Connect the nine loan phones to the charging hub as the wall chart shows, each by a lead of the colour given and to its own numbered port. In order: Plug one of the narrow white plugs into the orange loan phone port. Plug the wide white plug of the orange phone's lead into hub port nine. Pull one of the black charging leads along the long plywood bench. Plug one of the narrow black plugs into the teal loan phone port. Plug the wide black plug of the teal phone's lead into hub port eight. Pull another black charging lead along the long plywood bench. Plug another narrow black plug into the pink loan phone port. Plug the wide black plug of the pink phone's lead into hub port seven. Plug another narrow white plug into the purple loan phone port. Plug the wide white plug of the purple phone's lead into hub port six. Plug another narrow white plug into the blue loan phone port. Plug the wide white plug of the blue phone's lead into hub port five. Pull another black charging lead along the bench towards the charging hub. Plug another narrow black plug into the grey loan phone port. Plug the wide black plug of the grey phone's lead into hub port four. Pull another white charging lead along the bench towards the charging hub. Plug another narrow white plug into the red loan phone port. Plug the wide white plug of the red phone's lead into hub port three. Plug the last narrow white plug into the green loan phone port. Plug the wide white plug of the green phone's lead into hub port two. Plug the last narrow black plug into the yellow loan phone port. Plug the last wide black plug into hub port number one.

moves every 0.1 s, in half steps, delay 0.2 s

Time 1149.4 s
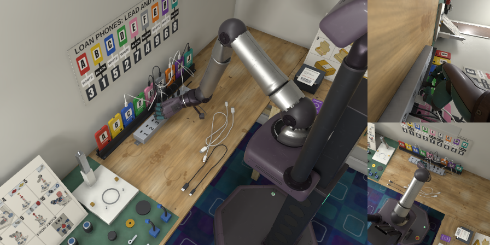C550 R474782502427549548443496418004t517533606i519559609m507545563r490543556l478542551e547670490

R500490500t500494502i499505500
R498482502500502500500t500493500i499507499m500499505r500498503l501498502
R497478505500518500500i499504499m500498507r500497504l500499503
R495478505500536500500t500496499m500498507r500498507l500498506
R498484502500550500500t501500500m499500506l500500504
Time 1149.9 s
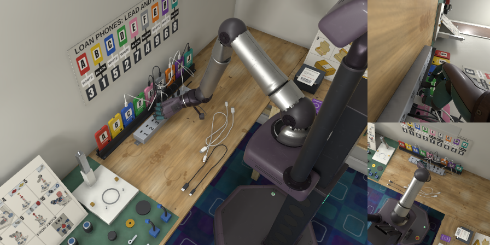C550 R474781501427549548443496418011t517528607i518565608m507545564r490542557l478541551e547669489

R500490500500556498500t501502500m499500504r500500504
R502494498502560498500t500503500m500500503r500500502l501500502
R504498497502558498500m500500502r500500502l500500502
R504500497502542498500
R506500499r500500501l500500501e486502482
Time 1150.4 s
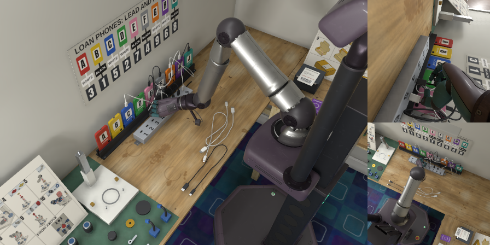C550 R473778503446550568420496440013t517527607i517567608m506543573r490540564l478540557e544665482

hold
hold
Rl501499501
hold
R500498500498500502500t501505500i501495500
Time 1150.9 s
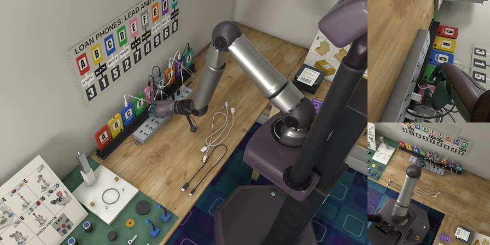C550 R474778503460550577411497455012t517528606i517567608m506543574r490540566l478540559e540664477

R500498498497500505500
R500498498497500507500i501495500
R500498498498500509500t500502500i500495500
R502498502498500509500i500495500
R505500507497500507500t499501500i500495500
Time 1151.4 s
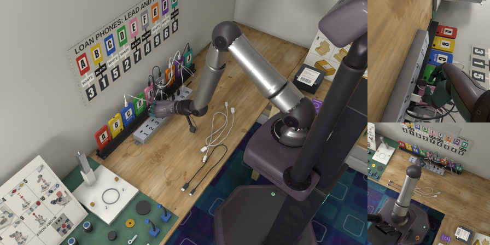C550 R474778503459550576411494455004t518532606i518561608m506543574r490540566l479539560e540665478

R508502509497500505500t500503500
R507504507t500503500
R507506503498500502500t500504500
R506508501t501502498i501496498m500500499l500500499
R504512501t501506496i502491496m500500497r500500497l500500498
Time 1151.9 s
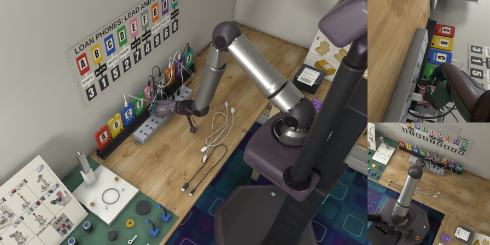C550 R474778504457549575411490456000t517536607i518557608m506543574r490540566l479539560e541666480

R500514498t502510494i503488493l501500497
R502518498m500500497r500500497
R504520497t502508496i502491495m500500497r500500497l501501497
R506520499t502507497i501492497m500500497r500500497
R506516501t502505497i501494498m500500497r500500497l500500498
